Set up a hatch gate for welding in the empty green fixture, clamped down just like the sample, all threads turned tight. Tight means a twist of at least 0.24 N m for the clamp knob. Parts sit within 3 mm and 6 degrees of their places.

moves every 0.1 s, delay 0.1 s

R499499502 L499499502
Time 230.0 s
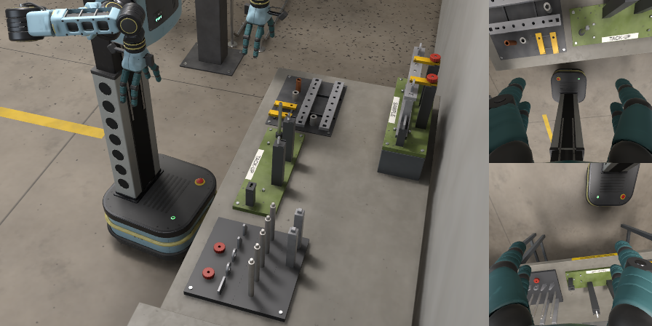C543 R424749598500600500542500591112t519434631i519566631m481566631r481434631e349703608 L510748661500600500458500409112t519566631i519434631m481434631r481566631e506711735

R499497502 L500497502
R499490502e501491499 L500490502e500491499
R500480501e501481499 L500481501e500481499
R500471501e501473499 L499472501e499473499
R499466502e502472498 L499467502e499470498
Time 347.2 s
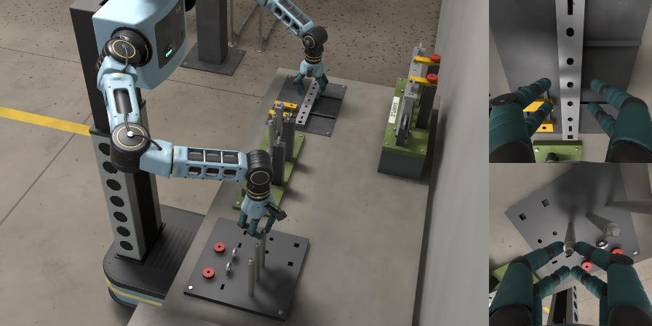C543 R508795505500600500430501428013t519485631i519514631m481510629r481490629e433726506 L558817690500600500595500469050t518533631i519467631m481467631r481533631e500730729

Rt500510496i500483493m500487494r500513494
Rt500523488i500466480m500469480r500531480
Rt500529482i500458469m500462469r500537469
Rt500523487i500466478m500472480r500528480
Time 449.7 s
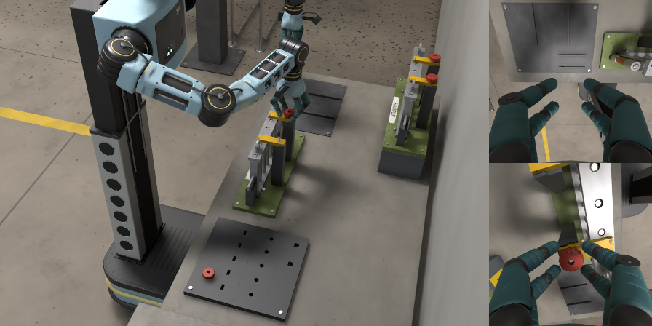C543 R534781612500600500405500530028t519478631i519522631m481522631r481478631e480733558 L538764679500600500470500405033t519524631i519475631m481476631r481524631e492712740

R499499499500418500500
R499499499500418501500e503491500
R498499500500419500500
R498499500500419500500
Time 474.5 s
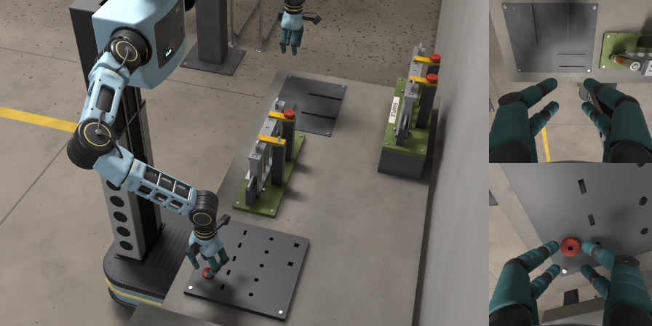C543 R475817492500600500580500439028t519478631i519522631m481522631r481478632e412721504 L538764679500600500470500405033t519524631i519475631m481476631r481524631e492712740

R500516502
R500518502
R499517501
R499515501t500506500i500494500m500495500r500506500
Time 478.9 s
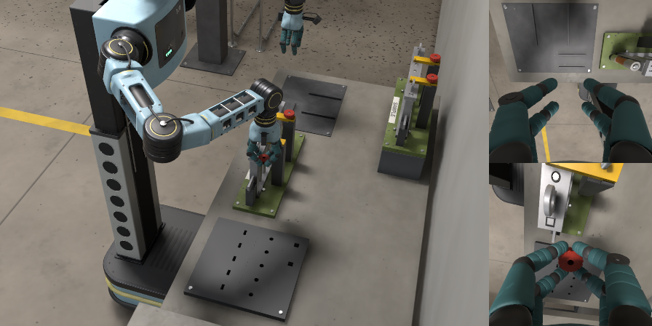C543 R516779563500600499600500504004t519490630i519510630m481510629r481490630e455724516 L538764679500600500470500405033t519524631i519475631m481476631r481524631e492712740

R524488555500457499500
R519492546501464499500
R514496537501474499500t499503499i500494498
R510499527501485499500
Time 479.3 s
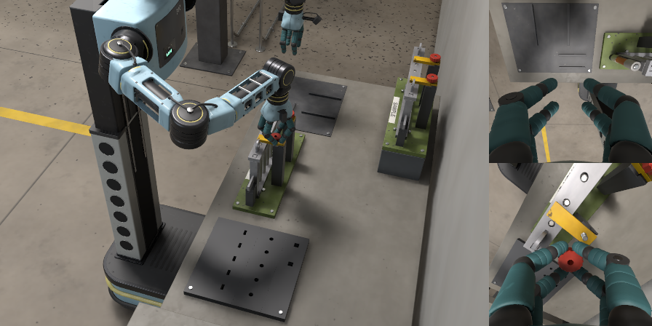C543 R523776580500600500590500544004t519490630i519510630m481510629r481490630e467723527 L538764679500600500470500405033t519524631i519475631m481476631r481524631e492712740

R506500518500493499500
hold
hold
hold
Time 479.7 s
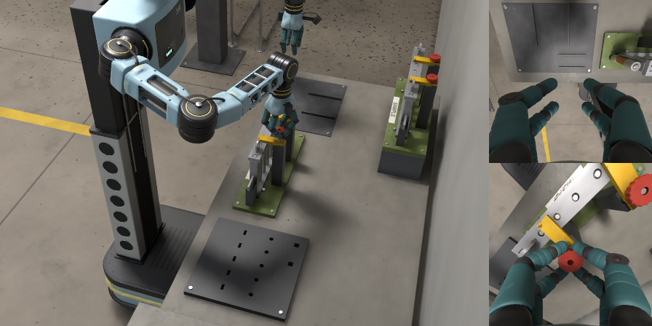C543 R525776584501600499587500549004t519490630i519510630m481510629r481490630e470723530 L538764679500600500470500405033t519524631i519475631m481476631r481524631e492712740

R499499500
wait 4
R498500498
hold
hold
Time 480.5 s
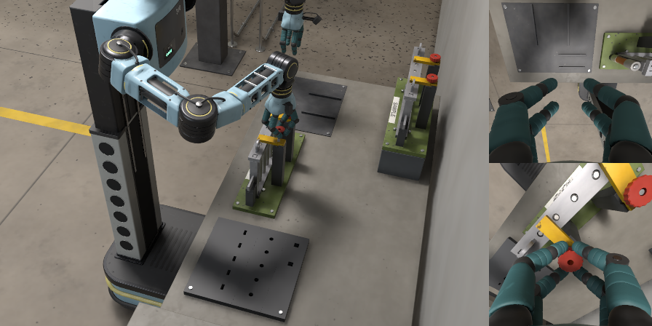C543 R525776584501600500587500549004t519490630i519510630m481510629r481490630e470723530 L538764679500600500470500405033t519524631i519475631m481476631r481524631e492712740

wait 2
R498501499501499500500i500496498m500497499
R498503498
R499505498
R499507498
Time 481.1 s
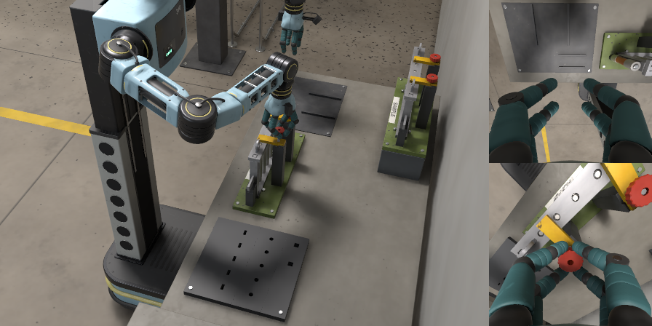C543 R525777584501600500587499550004t519490630i519510630m481510629r481490630e470723529 L538764679500600500470500405033t519524631i519475631m481476631r481524631e492712740

R499508499500500501500
R498509499
R498509500
R498508499
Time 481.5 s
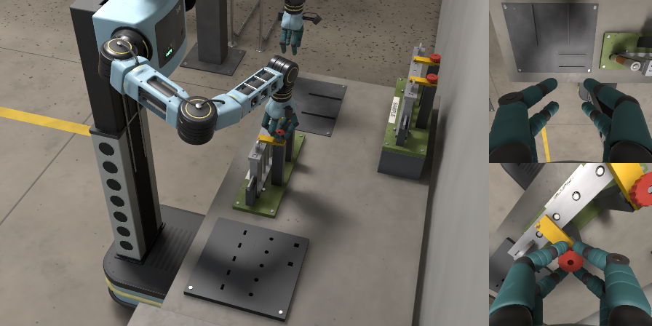C543 R525779584500600500587500550004t519490630i519510630m481510629r481490630e470724530 L538764679500600500470500405033t519524631i519475631m481476631r481524631e492712740

hold
R499503499
hold
hold
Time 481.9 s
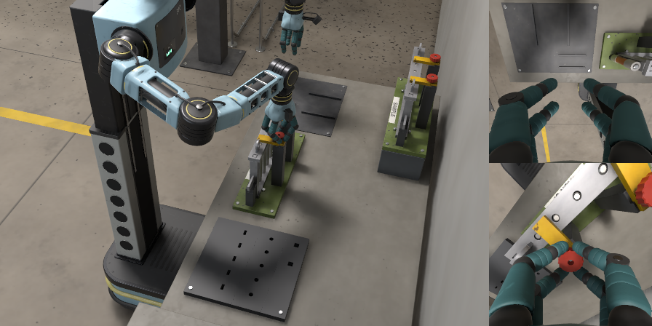C543 R525781584500600500587500550004t519490630i519510630m481511629r481491630e470725530 L538764679500600500470500405033t519524631i519475631m481476631r481524631e492712740

hold
hold
R499500499500524499500t499502499r500504498
R499499499500549499500t499500501i500499500m500499501r500501500
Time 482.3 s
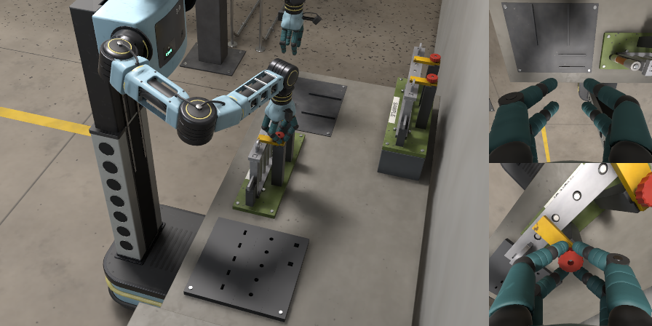C543 R525781584500600500589500546004t519490630i519510630m481511629r481491630e470725530 L538764679500600500470500405033t519524631i519475631m481476631r481524631e492712740

R499499499500569500500t499497501i500502501m500502502r500497501
R499499499500577500500t499497501i500504501m500503502r500496501
R499499499500580500500t499497501i500504501r500496501
R499499499500581500500t499497501m500504501r500496501
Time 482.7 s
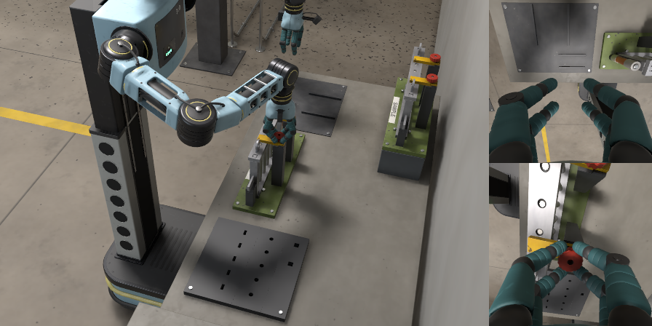C543 R525781584500600500596500471008t519487631i519511630m481512630r481488631e469727530 L538764679500600500470500405033t519524631i519475631m481476631r481524631e492712740

R499500499500581499500i500504501r500496501
R498500499500581499500i500504501m500504501
R498500500500581499500m500503501e498513504
R498500500500581500500m500501501
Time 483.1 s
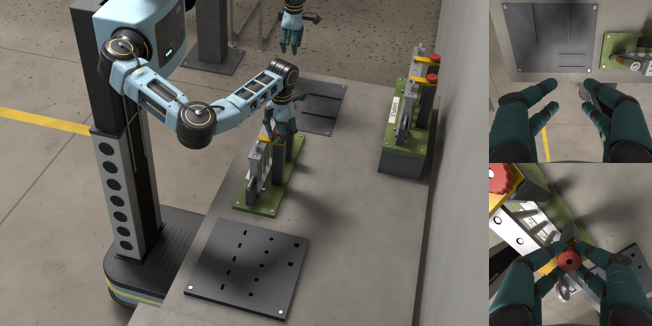C543 R525781583500600500539500408013t519486631i519514631m481515631r481486631e469730531 L538764679500600500470500405033t519524631i519475631m481476631r481524631e492712740

R498500500500581500500t499500500m500499500
R499500500500581500500i500499500
R499500500500581500500
R499500499500581500500
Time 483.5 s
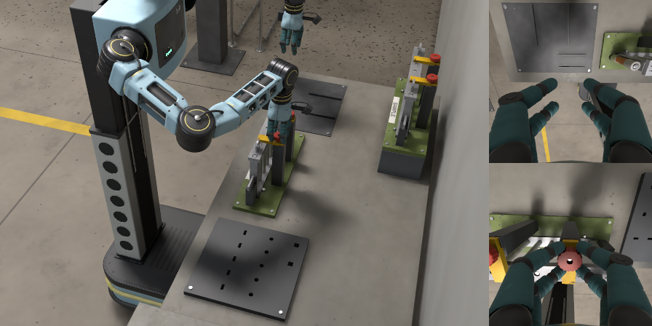C543 R525781584500600500454500411013t518485631i519515631m481514631r481486631e468733532 L538764679500600500470500405033t519524631i519475631m481476631r481524631e492712740

R499500499500582500500t500501500i500498500
R499500499500582500500
R500500499499582500500
R500499499499581500500m500499500e500507505
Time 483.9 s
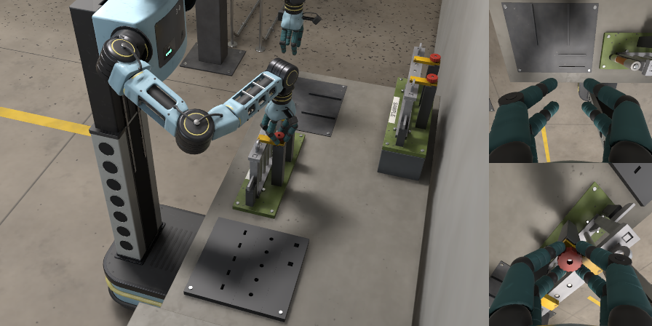C543 R525781584500600500402500479012t518486631i519515632m481514631r481486631e467737534 L538764680500600500470500405033t519524631i519475631m481476631r481524631e492712740

R499500499499581500500t500501500i500498499
R499499499500581500500e500502502
R499500499500581500500i500497499e500500501
R499499499500581500500
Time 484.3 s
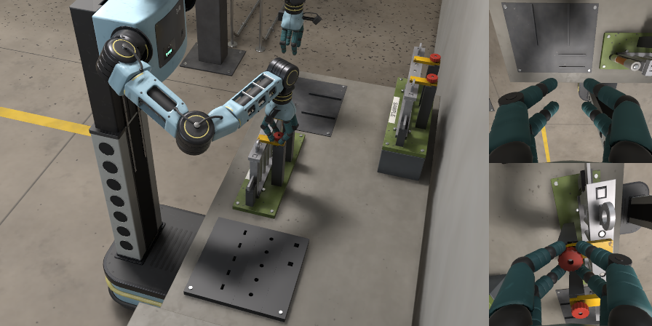C543 R525781584499600500421500562012t518486631i519515631m481514632r481485631e467738535 L538764679500600500470500405033t519524631i519475631m481476631r481524631e492712740

R499499499500581500500i500497499m500498499e501498499
R499499499500581500500r500501500
R499499499500581500500
R499500499500577500500m500497499r500502500
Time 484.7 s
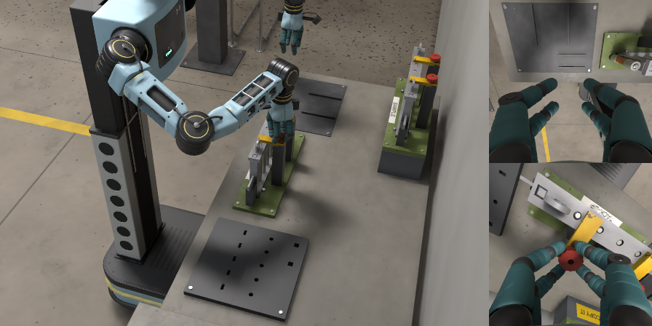C543 R525781584499600500497500600010t518486632i519513631m481515632r481485631e467739535 L538764679500600500470500405033t519524631i519475631m481476631r481524631e492712740

R499500499500557500500
R499500499500534500500m500496498
Rt500501499
Ri500500499
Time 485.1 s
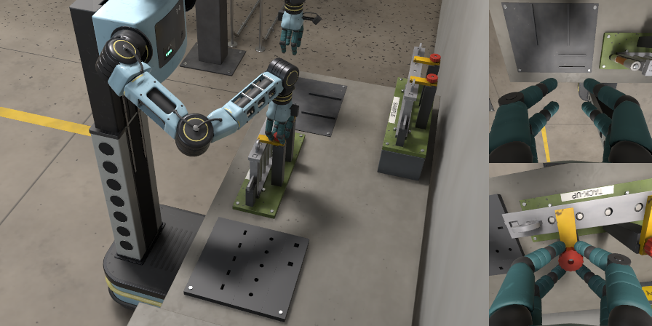C543 R525781584499600500545500589010t518486631i519513631m481515631r481486632e467741536 L538764679500600500470500405033t519524631i519475631m481476631r481524631e492712740

R499499499m500496499
hold
Rt500499499i500502500m500498499r500499499
R499499499500497499500t500491499i500510500m500506499r500492499
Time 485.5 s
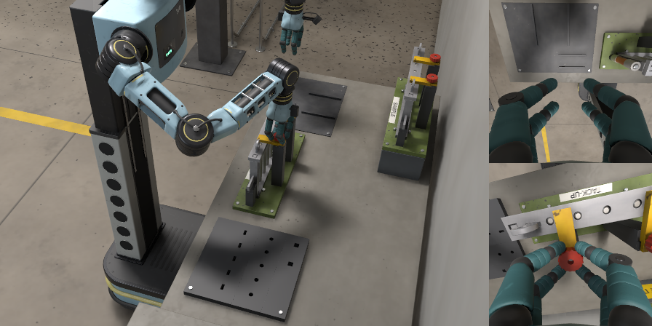C543 R525781584499600500546500589011t519486631i519513630m481514631r481486631e467741536 L538764679500600500470500405033t519524631i519475631m481476631r481524631e492712740

R499499499500493499500t500490499i500511500m500507499
R499499499500477500500t500492500m500508499r500493500
R498500500500455500500t500498501i500503500m500505500
R498500500500436500500i500500501m500502501
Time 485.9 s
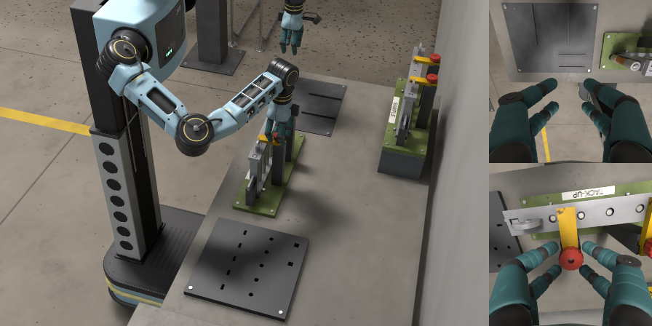C543 R525781584500600500528500596030t519477630i519523630m481522630r481479631e467740535 L538764679500600500470500405033t519524631i519475631m481476631r481524631e492712740

R498500500500425500500
R499499499500420500500
R499499499500419500500i500499500
R499499499500418500500
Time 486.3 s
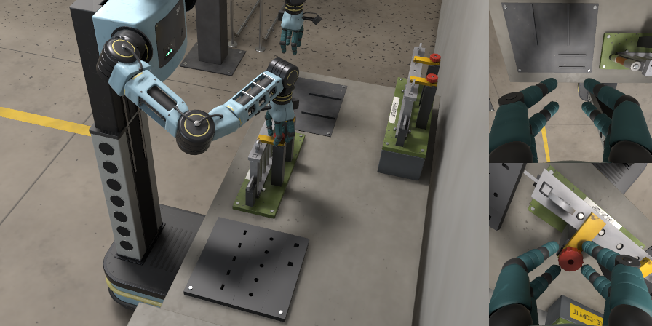C543 R525781584500600500448500585029t519478631i519523631m481522631r481478631e468736533 L538764679500600500470500405033t519524631i519475631m481476631r481524631e492712740

R498499499500418500500
R498499499500418500500
R498499499500419500500
R499499499500419500500
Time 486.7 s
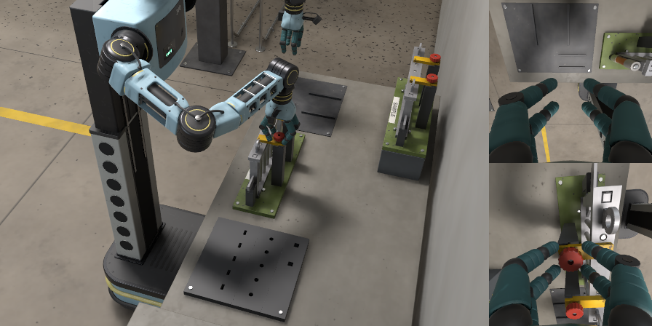C543 R525781584500600500401500513028t519478631i519522631m481522631r481478631e469732532 L538764679500600500470500405033t519524631i519475631m481476631r481524631e492712740

R499500499500419500500
R499500499500418500500
R498499500500418500500
R498499500500418500500
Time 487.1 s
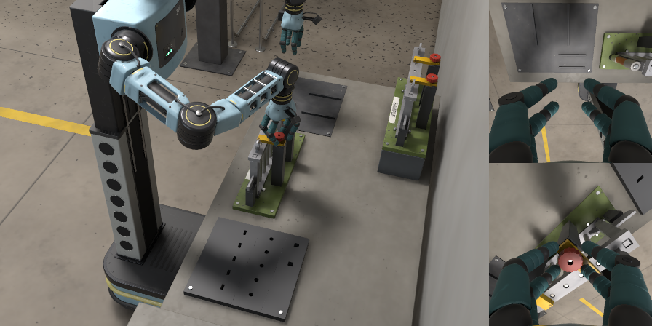C543 R525781584500600499427499432028t519478631i519522631m481522631r481478631e469728531 L538764679500600500470500405033t519524631i519475631m481476631r481524631e492712740

R498499500500418500500
R499499499500418500500
R499499499501418500500
R499500499501419500500
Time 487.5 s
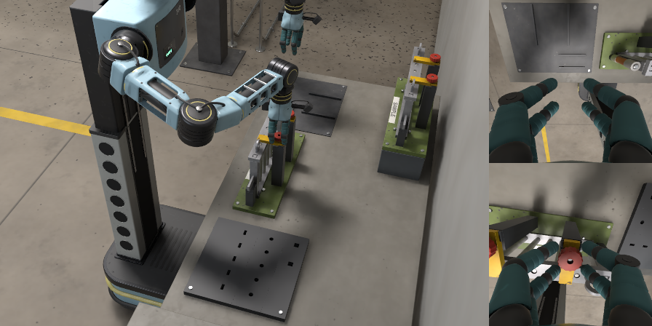C543 R525781584500600500507500400028t519478631i519522631m481522631r481478631e470725530 L538764679500600500470500405033t519524631i519475631m481476631r481524631e492712740

R499500499500419500500
R499500499500418500500
R499499499500418500500
R498499499500418500500
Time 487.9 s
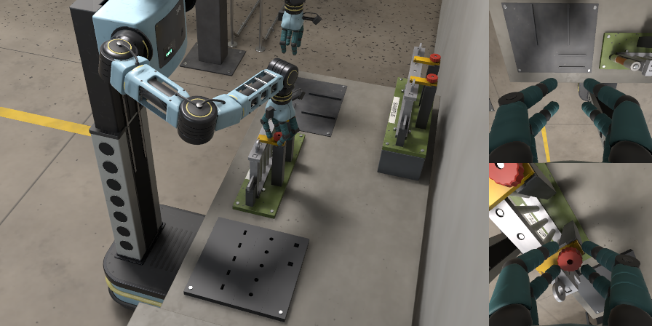C543 R525781584500600500581500442028t519478631i519522631m481522631r481478631e470723530 L538764679500600500470500405033t519524631i519475631m481476631r481524631e492712740

R499499499500418500500t500501500i500499500m500499500r500501500
R498500499500418500500t500505500i500495500m500495500r500505500
R499499499500419500500
R499499499500434500500t500505500i500495500m500495500
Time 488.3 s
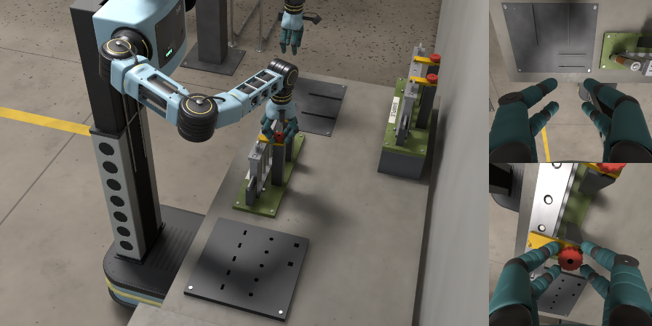C543 R525781584500600500596500526022t519481631i519519631m481519631r481481631e470721529 L538764679500600500470500405033t519524631i519475631m481476631r481524631e492712740

R499499500500458500500t500505500i500495500m500495500r500505500
Rt500501500i500498500m500498500r500502500
R498500500500492500500t500508497i500487495m500487495r500513495
Rt500515494i500477490m500478490r500522490
